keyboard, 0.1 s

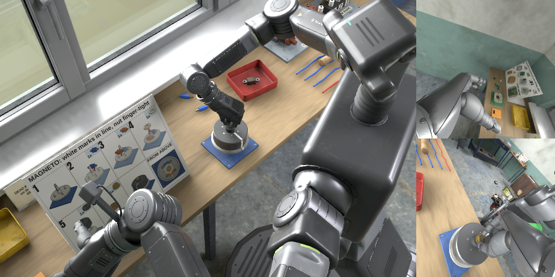R 53 1107 847, 1 100 0, 98 -1 -19, 6, tips 16 31 125, 17 59 126, 7 45 63, -10 43 56, -22 42 51. L -275 775 294, -66 65 38, 38 -14 91, 96, tips 15 12 123, 21 -106 124, 4 -106 125, -13 -107 122, -28 -104 102. Base. Camera 1237, -1 81 58, 100 2 0

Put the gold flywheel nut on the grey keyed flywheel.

R> a1 e11 x6
